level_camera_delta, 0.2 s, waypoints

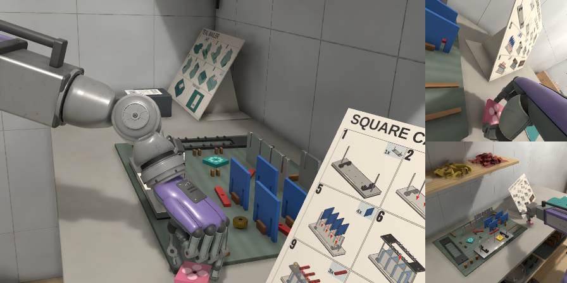R -4 389 590, -5 99 -9, 88 0 -47, 24, tips 15 14 122, 15 73 123, 7 33 70, -8 28 64, -17 31 56. Base. Camera 1229, 1 32 95, 100 -4 0

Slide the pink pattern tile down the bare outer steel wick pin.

R501508500500498499484t501514498i501486498m500500501r500500500l501500501 B500500500
